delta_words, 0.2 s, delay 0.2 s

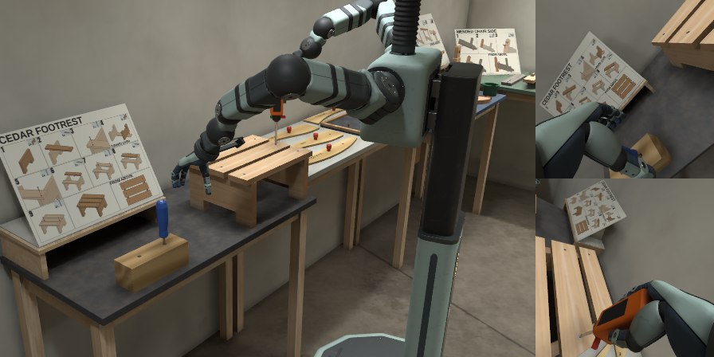R 37 503 1902, -5 100 -3, -99 -4 13, 36, tips 5 15 103, 18 61 105, 4 64 105, -11 68 102. L -182 614 1425, -1 100 0, 84 1 -55, 80, tips 12 7 104, 18 -85 105, 4 -86 105, -11 -86 102. Base. Camera 832, 1 38 92, 100 -2 0

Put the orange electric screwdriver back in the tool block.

R up 7 away 1 cw 1 tipright 1 close 15t510539486i499480494m499488497r501494500 L left 2 down 1 away 2 tipaway 0 open 1t500500500i500499501m500500500r500500500 B500500500
